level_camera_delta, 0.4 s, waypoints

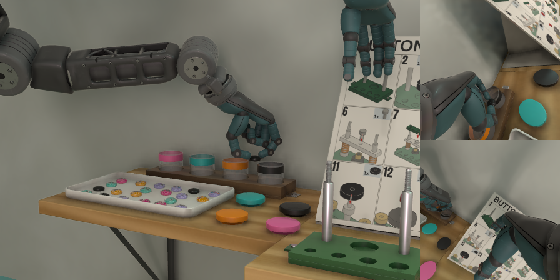R 228 61 957, 0 100 0, 49 0 87, 96, tips 15 -12 123, 21 106 124, 4 106 125, -13 107 122. L 86 245 1178, 2 100 5, -94 4 -33, 8, tips 18 -30 107, 18 -61 109, 6 -45 64, -10 -42 57. Camera 312, 0 17 98, 100 0 0

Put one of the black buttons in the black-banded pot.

R500500500500500500500 L533505510500500499499t500500499i500500499m500500500r500501501
